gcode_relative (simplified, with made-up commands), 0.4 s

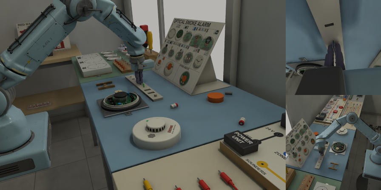R 603 163 28, 0 0 -100, 100 5 0, 5. Base. Camera 302 -836 384, 28 88 -38, 94 -33 -9

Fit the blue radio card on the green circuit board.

G91 G1 X0.1 Y0.1 Z6.8 A0.0 B0.0 C0.0 S1.7
